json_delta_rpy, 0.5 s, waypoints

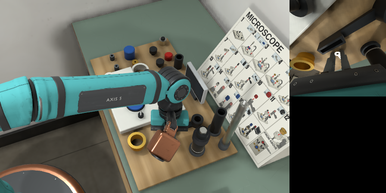R 612 103 28, -6 -33 -94, 99 -17 -1, 17. Camera 488 -284 864, 8 57 -82, 99 -14 -1

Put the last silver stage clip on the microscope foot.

{"arm": {"position": {"x": -7.3, "y": 12.0, "z": 44.6}, "rotation": {"roll": 6.0, "pitch": 4.5, "yaw": 19.3}, "grip": 0.00}}
